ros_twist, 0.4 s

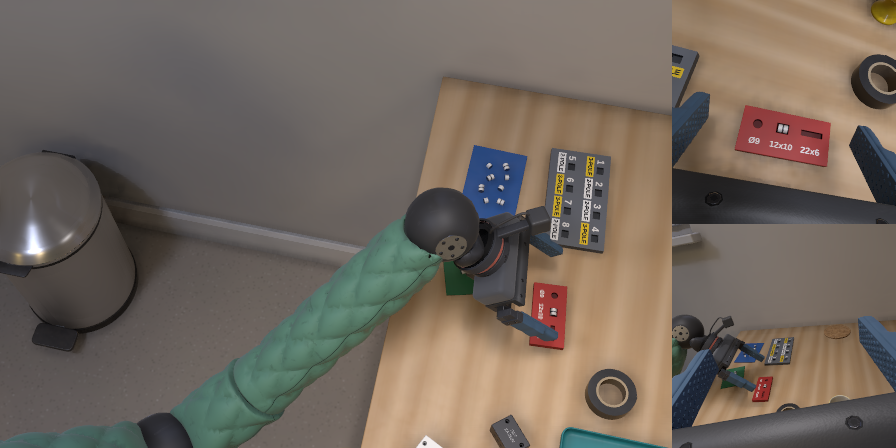R 909 -59 333, 41 91 -7, 91 -40 5, 110. L 926 282 64, 62 -37 -69, -51 -86 0, 110. Camera 511 -98 1230, 15 44 -89, 93 -37 -3

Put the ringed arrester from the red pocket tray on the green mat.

right_twist: {linear: {x: 0.000, y: 0.000, z: 0.000}, angular: {x: 0.00, y: 0.00, z: 0.00}}
right_gripper: {position: 0.110}
left_twist: {linear: {x: 0.004, y: -0.003, z: -0.003}, angular: {x: 0.00, y: 0.00, z: 0.00}}
left_gripper: {position: 0.110}
